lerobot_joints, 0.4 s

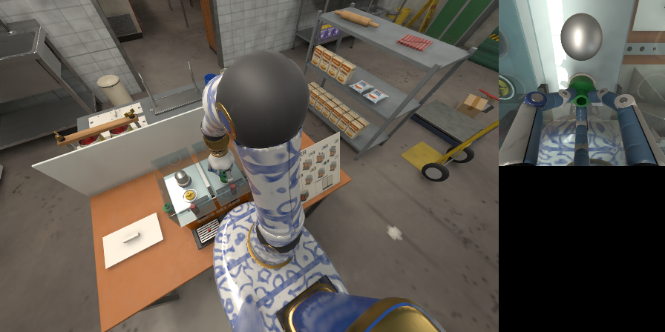R joints -34 7 -31 136 6 38 119, 356 24 274, -1 0 -100, -50 -87 1, 21, tips 0 -17 144, 11 11 143, -20 11 146. Torso joints 588. Base. Camera -2 116 879, 48 -27 -84, -49 -87 0
{"j1.pos": -33.9, "j2.pos": 7.5, "j3.pos": -30.6, "j4.pos": 135.8, "j5.pos": 5.9, "j6.pos": 38.5, "j7.pos": 118.7, "grip.pos": 15, "thumb_x.pos": 0.0, "thumb_y.pos": -16.9, "thumb_z.pos": 143.9, "index_x.pos": 10.7, "index_y.pos": 11.0, "index_z.pos": 143.2, "middle_x.pos": -20.2, "middle_y.pos": 10.6, "middle_z.pos": 146.0, "t1.pos": 587.8, "forward.pos": 0.0, "left.pos": 0.0, "turn_left.pos": 0.0}

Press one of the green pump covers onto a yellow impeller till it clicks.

{"j1.pos": -34.7, "j2.pos": 6.6, "j3.pos": -30.8, "j4.pos": 136.0, "j5.pos": 4.3, "j6.pos": 38.6, "j7.pos": 120.6, "grip.pos": 4, "thumb_x.pos": 0.0, "thumb_y.pos": 0.5, "thumb_z.pos": 135.0, "index_x.pos": -6.0, "index_y.pos": -3.4, "index_z.pos": 130.4, "middle_x.pos": 7.0, "middle_y.pos": -4.5, "middle_z.pos": 129.6, "t1.pos": 586.9, "forward.pos": 0.1, "left.pos": 0.2, "turn_left.pos": 0.0}
